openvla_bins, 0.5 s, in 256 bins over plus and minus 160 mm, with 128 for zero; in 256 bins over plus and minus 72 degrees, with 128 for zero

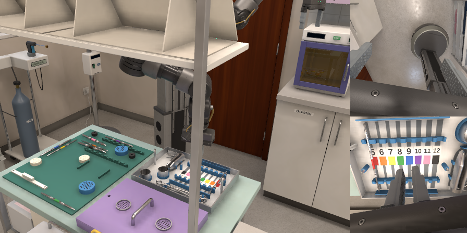R 83 155 1190, -1 90 43, -94 -16 31, 12. L 627 -425 1482, -1 90 43, -83 23 -51, 110. Base. Camera 760, 1 -90 -43

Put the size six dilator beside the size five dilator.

44 109 170 129 100 115 37 128 128 128 128 128 128 255 128 128 128
